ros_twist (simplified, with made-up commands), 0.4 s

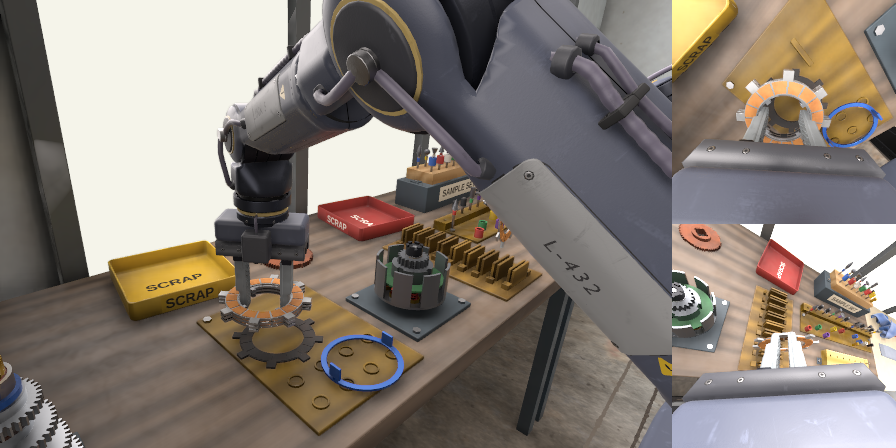R 445 -194 183, 74 -25 -62, 14 -84 52, 11. L 588 202 64, 0 0 -100, -75 -66 0, 44. Base. Camera 167 490 377, 66 -65 -37, -69 -72 4

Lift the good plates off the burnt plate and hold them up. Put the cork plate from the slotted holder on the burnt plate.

right_twist: {linear: {x: -0.023, y: 0.141, z: 0.026}, angular: {x: -1.18, y: -0.01, z: 1.20}}
right_gripper: {position: 0.000}
left_twist: {linear: {x: 0.094, y: 0.060, z: 0.001}, angular: {x: 0.01, y: -0.01, z: -0.34}}
left_gripper: {position: 0.046}
cmd_vel: {linear: {x: 0.000, y: 0.000}, angular: {z: 0.000}}
